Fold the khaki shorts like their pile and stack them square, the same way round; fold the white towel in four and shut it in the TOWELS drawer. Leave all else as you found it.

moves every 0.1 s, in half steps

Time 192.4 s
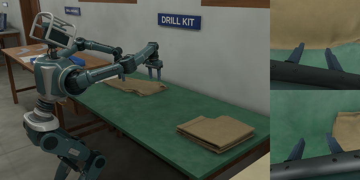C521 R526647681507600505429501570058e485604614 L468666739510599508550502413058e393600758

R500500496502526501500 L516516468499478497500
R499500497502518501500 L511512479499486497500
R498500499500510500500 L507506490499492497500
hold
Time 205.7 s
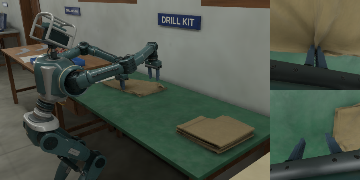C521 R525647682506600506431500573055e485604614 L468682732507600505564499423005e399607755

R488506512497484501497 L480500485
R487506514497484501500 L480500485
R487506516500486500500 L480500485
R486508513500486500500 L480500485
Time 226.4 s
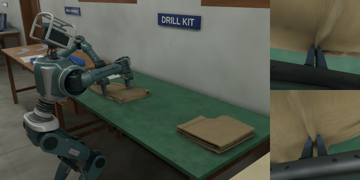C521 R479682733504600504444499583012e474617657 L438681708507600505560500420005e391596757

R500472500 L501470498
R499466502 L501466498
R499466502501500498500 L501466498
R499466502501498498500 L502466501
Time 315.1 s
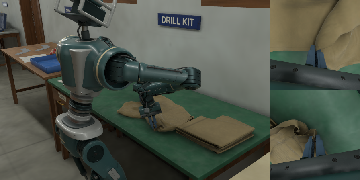C521 R518681578521598502403521490007e554597527 L502678660500600500421500438003e443587684

R502496501500498500500 L503492499
R504488502499496502500 L503482499
R506480501498496504500 L504472502498502499500
R508474501498496506500 L504464502
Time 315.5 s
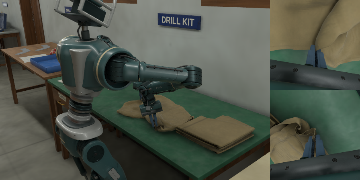C521 R519678578519598502403519487007e554595525 L503674660500600500421500439003e442586684

R507472503498494506500 L504460500500502500500
R506472502498494504500 L504462500
R506474501498494504500 L504462500500502500500
R508472501498494506500 L504460502500504500500e498472499
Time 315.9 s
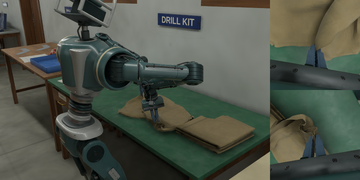C521 R521672578516599501403516483006e555591523 L504665660500600500420500440003e441582685

R512472503499494506500e503472484 L506462501
R518472503500494504500 L509462499500502500500e501478498
R523472503500494504500 L511462500501502498500e498484499
R523472503499494506500 L510466502503502499500e496486500
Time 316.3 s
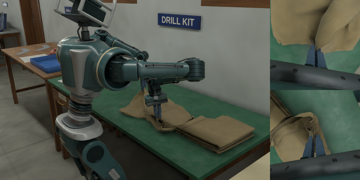C521 R525666579512599502403512478006e556586519 L506657660501600500419501442003e441576685

R524468504500494504500 L510462502503502497500
R525472502500494504500 L511464500
R525472502500494504500 L513464501501502498500
R524470504500494504500 L513464501501502498500
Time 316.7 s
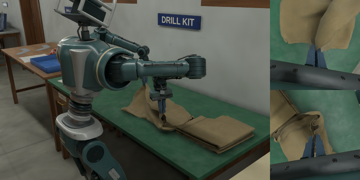C521 R530659580508600503404508474006e555581513 L509649660503600502418503443003e441573684

R524470504500494504500 L512464503502502496500
R527472503500492504500 L512466503
R528480505498494504500 L516472504503502497500
R531486509499494502500 L521478507504504495500
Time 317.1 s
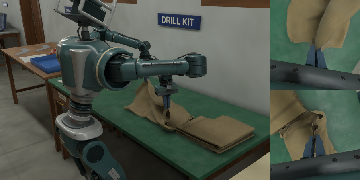C521 R536654581505600503405505469006e555579510 L512642661505600504417506445003e441570684

R534494512 L527488509504504495500
R536498513500496500500 L529494513504504495500
R537500516500496500500e501494507 L531498513505504493500
R535500515500496500500e501494513 L531498513505504493500
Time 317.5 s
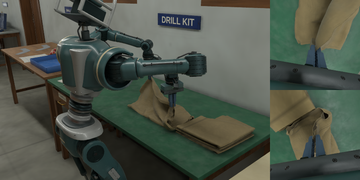C521 R544653584504600503406505466006e555578511 L518641664509599507416512447003e444570682

R528500512500496500500 L526496511504504495500
R520502509500496500500 L517498507502502496500
R511500505 L509498504502502496500
hold
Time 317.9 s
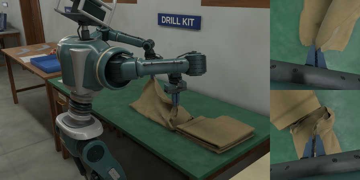C521 R548653585504600503407505464006e555578512 L521641665512599508415514449003e446570681

L501498498500500500500
hold
L500500500
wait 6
R506504501 L506506502
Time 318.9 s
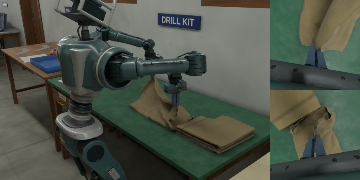C521 R548653585504600503407505464006e555578512 L521641665512599508415514449003e446570681

R512508503499500502500 L511512505501500498500
R518512503498500504500 L518520508503500497500
R522514505496502505500 L522526509503500497500
R524514506496502505500 L524528510502498496500
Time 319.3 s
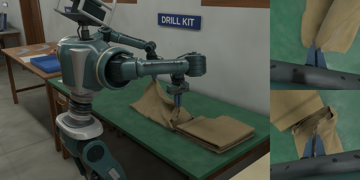C521 R551655586502600501407502465006e555579513 L525645667513599510415516449003e449572680

R524514506498500504500 L526530511502498494500e519514491
R524514506498500504500 L526528511e520510489
R526516505497502503500 L526526511504500495500
R526516505496502505500 L524528510
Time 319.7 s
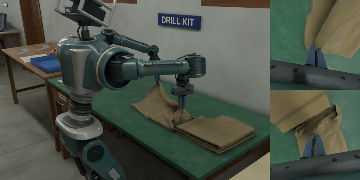C521 R557659587499600499406499465006e555581516 L530651669516598511416519449003e453575678

R524516506 L523530512502498496500
R524516506498500504500 L524528510502498494500
R522518505498502506500 L523530508
R522520505496502505500 L521532507503498497500
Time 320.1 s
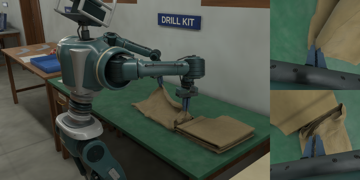C521 R562662588495600497406494466006e556584519 L535657671518598513417522448003e457580676

R520522504497502503500 L519532506502498496500
R518522503497502503500 L519532506502498496500
R520522504497502503500 L519534506502498496500
R520524504497502503500 L520534504502498496500
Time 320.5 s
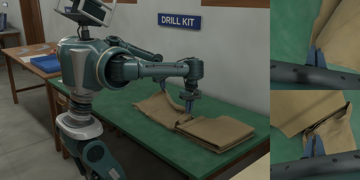C521 R566667589492600494406491468006e555587524 L540665673520597515419524447003e460586673

R520524504498502504500 L518534503502498496500
R520522504498502504500 L517532505502498496500
R518522503497502503500 L517534505502498496500
R514524504 L514536504e516520483
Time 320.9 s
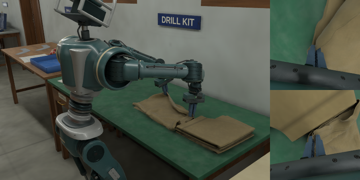C521 R570672590490599493406488469006e555590528 L543671674521596516420526446003e463591670

R509528504 L510536502
R506524502 L506528501
R504516502 L504520500
L502510501
